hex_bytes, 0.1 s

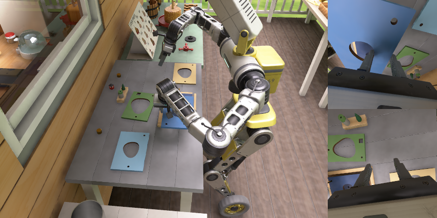R -29 787 1270, -38 93 1, 2 0 100, 58. L 5 824 897, 4 92 38, -100 0 10, 42. Base. Camera 956, -1 67 74, 100 2 0

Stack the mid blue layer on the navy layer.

80080080080080080077E720808865800800800B60800800800
